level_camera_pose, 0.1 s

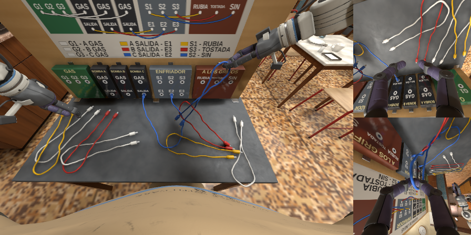R 182 232 406, -64 69 34, -47 0 -88, 0, tips 0 -4 145, 0 5 147. L -363 322 246, 4 98 20, -99 0 17, 27, tips 0 22 146, 0 -22 147. Base. Head 0 54. Camera 566, 0 81 58, 100 0 0
R546558351436569534453500412000t500500500i500500500 L409581311504598520401500517027t500500500i500500500 B500500500 E500500

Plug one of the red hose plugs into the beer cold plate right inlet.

R544557351436569534452500412001t500527482i500459467 Lt500501500i500500499
